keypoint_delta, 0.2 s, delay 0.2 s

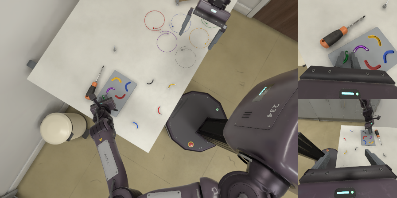R 176 620 281, -37 67 -65, -90 -9 42, 110. L -239 914 88, -22 83 52, 93 0 38, 20. Camera 940, 0 100 9, 100 0 0

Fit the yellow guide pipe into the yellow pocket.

R500500500500500500500500500 L557466513480500497486500487
